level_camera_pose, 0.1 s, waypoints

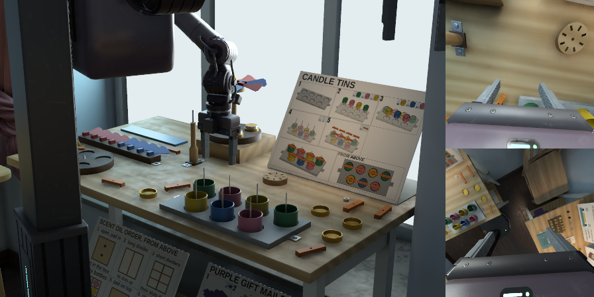R 313 171 1110, 0 100 0, 48 0 -88, 110. L -11 589 1740, 0 100 0, 78 0 -63, 82. Base. Camera 665, 0 31 95, 100 0 0
R578543528500600500548500412110 L497647685500600500578500437082 B500500500

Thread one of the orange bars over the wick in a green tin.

R578543527500600500548500412110 B494499527
